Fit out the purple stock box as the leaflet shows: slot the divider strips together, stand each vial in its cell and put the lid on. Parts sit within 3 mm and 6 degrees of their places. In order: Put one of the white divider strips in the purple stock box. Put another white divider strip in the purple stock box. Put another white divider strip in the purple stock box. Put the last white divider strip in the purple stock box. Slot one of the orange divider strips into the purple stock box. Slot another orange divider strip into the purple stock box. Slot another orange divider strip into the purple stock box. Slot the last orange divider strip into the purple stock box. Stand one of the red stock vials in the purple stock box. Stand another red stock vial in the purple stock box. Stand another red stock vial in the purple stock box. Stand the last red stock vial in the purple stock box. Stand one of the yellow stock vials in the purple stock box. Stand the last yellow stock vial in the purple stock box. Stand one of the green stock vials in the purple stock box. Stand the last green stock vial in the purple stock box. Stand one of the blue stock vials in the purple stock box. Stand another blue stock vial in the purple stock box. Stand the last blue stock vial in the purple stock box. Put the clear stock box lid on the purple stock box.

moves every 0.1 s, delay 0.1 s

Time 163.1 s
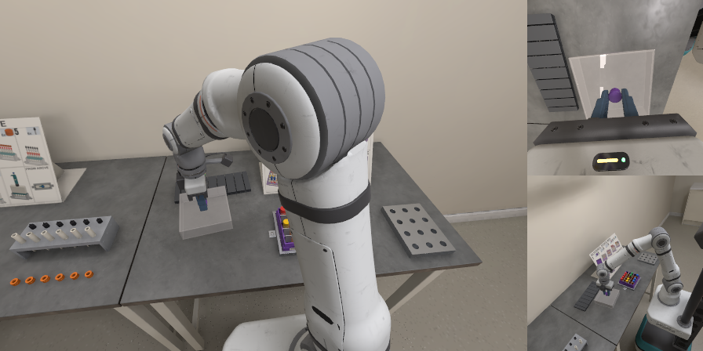C542 R458624357500600499524499403023e509520296

R555500499500503499500
R555500499499503498500
R555500499
R555500499500502499500
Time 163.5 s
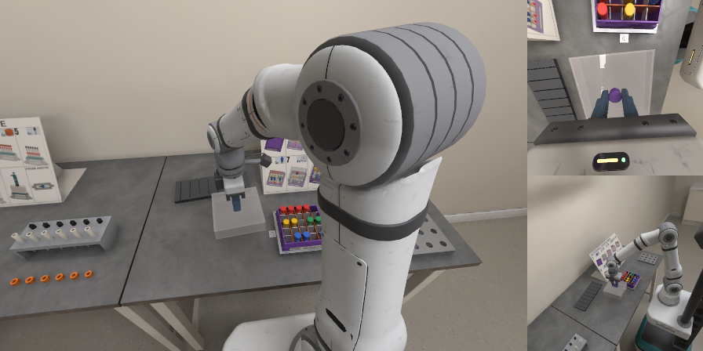C542 R482624356501600498519498402023e519516289

R555500499500503499500
R555500499500503499500
R554500500500503499500
R551500499499503498500
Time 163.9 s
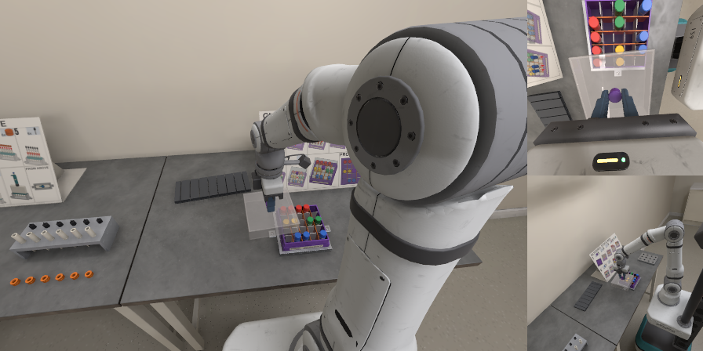C542 R506625356502600498516498401023e527515283

R545502499499503498500
R533505500500503499500
R522506500500502499500
R511504501
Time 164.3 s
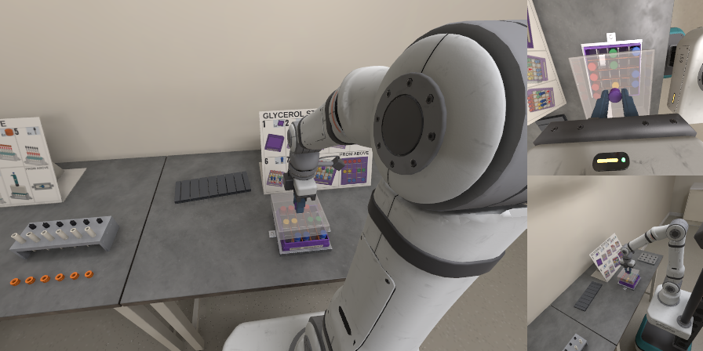C542 R525626355503600497511497401023e530514281

hold
hold
R500500500
R500501500500501500500
